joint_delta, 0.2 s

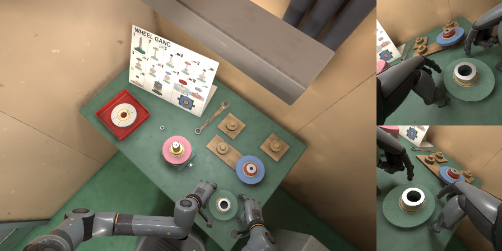R joints 18 58 -68 104 9 -28 71, 466 -147 23, -7 21 -97, 96 28 -1, 48, tips 17 3 124, 27 89 125, 6 44 74, -13 40 67. L joints 6 22 -60 98 -17 -61 83, 436 -7 25, 0 -22 -98, -99 -12 2, 48, tips 17 -2 124, 27 -90 125, 6 -44 75, -13 -40 67. Torso joints 810. Base. Camera 351 18 1076, 28 20 -94, 53 -85 -2

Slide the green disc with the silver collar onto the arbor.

R493484502483489505499501t500500500i500500500m500500499r500500500 L503489498477494512506499t500500500i500500500m500500500r500500500 B500500500
